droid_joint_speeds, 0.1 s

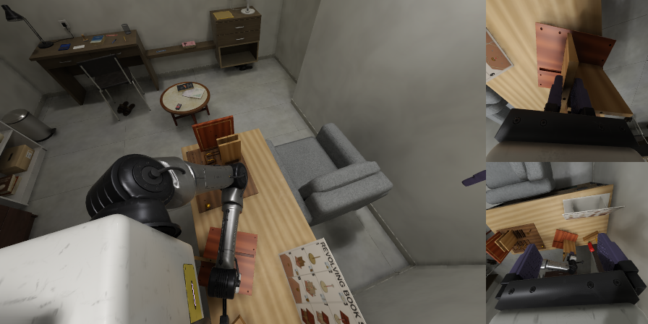R joints 109 2 -96 52 -72 98 -131, 627 4 741, 0 0 -100, 0 -100 0, 94. L joints 36 23 -113 127 25 -92 -4, 118 52 253, 0 0 -100, -88 47 0, 18. Torso joints 679. Base. Head 71 58. Camera 182 65 1014, 17 50 -85, 95 -33 0

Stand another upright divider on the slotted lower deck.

[0.00, 0.00, 0.00, 0.00, 0.00, 0.00, 0.00, 0.00, 0.10, 0.10, 0.22, 0.46, 0.21, -0.36, 0.44, 0.68, 0.001, 0.000, 0.000, 0.00, 0.00, 0.00]
